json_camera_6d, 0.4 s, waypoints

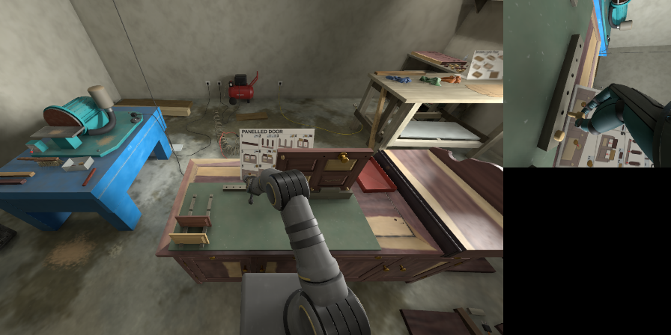R 10 80 949, 43 20 88, -74 -47 47, 4, tips 13 28 105, 13 51 105, 6 38 53. Base. Head 0 45. Camera 806, 0 -71 -71
{"arm": {"position": [0.010, 0.080, 0.949], "rotation": [-0.511, 0.858, 0.055, -0.744, -0.473, 0.471], "gripper": 0.004, "thumb": [0.013, 0.028, 0.105], "index": [0.013, 0.051, 0.105], "middle": [0.006, 0.038, 0.053]}, "base": [0.000, 0.000, 0.000], "head": [0.001, 0.786]}

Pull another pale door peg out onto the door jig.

{"arm": {"position": [0.010, 0.085, 0.953], "rotation": [-0.513, 0.857, 0.057, -0.743, -0.476, 0.470], "gripper": 0.000, "thumb": [0.014, 0.037, 0.102], "index": [0.014, 0.042, 0.102], "middle": [0.006, 0.038, 0.053]}, "base": [0.000, -0.001, 0.001], "head": [-0.002, 0.784]}
